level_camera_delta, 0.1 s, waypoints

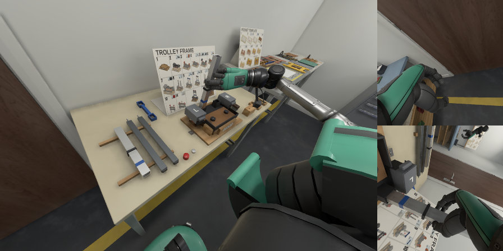R 130 221 504, -61 33 72, -76 0 -65, 23, tips 16 27 124, 24 65 125, 7 65 125, -10 43 56, -22 42 51. L -565 270 -199, 0 100 0, 92 0 -38, 31, tips 15 -24 125, 24 -70 125, 6 -70 125, -10 -40 66, -21 -39 60. Base. Head -42 34. Camera 1199, 11 69 71, 99 -16 0

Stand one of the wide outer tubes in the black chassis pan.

R500504500500500500484t500518495i499492498m499490496r500500501l501499501 L500500500500499500499t500500500i500499500m500500500r500500500l500500500 B500500500 E505501
